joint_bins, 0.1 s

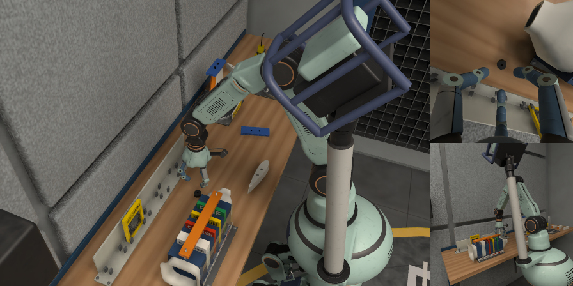R joints -5 14 119 -1 38 -78, 385 37 96, -1 1 -100, 11 99 1, 50, tips 0 -33 146, 28 16 146, -29 16 147. Torso joints 227. Base. Camera -30 873 1148, 28 -67 -69, -92 -39 0

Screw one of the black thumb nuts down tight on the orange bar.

128 131 129 129 123 126 89 128 128 128 128 128 128 128 128 128 128 128 128 128
